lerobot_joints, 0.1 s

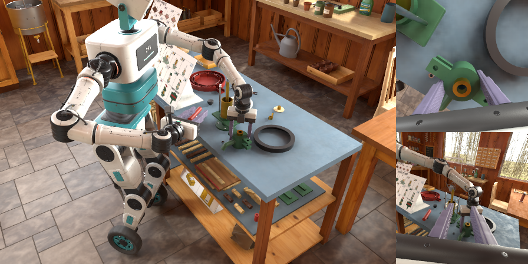R joints 65 81 -75 99 -10 62 -96, 445 -219 337, 16 98 -14, 99 -16 0, 40. L joints 79 6 -101 52 -90 73 143, 559 49 39, -1 -1 -100, 100 10 -1, 70. Torso joints 384. Base. Camera 785 -1251 1037, -26 77 -59, 95 31 -1
{"right_j1.pos": 65.1, "right_j2.pos": 80.8, "right_j3.pos": -75.3, "right_j4.pos": 99.0, "right_j5.pos": -9.8, "right_j6.pos": 61.7, "right_j7.pos": -96.3, "right_grip.pos": 31, "left_j1.pos": 78.8, "left_j2.pos": 5.7, "left_j3.pos": -101.4, "left_j4.pos": 52.4, "left_j5.pos": -90.4, "left_j6.pos": 73.4, "left_j7.pos": 143.3, "left_grip.pos": 54, "t1.pos": 383.9, "forward.pos": 0.0, "left.pos": 0.0, "turn_left.pos": 0.0}

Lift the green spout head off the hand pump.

{"right_j1.pos": 65.1, "right_j2.pos": 80.8, "right_j3.pos": -75.3, "right_j4.pos": 98.9, "right_j5.pos": -9.7, "right_j6.pos": 61.8, "right_j7.pos": -96.4, "right_grip.pos": 31, "left_j1.pos": 78.1, "left_j2.pos": 5.2, "left_j3.pos": -101.6, "left_j4.pos": 51.4, "left_j5.pos": -90.7, "left_j6.pos": 72.8, "left_j7.pos": 143.0, "left_grip.pos": 70, "t1.pos": 384.4, "forward.pos": 0.0, "left.pos": 0.0, "turn_left.pos": 0.0}
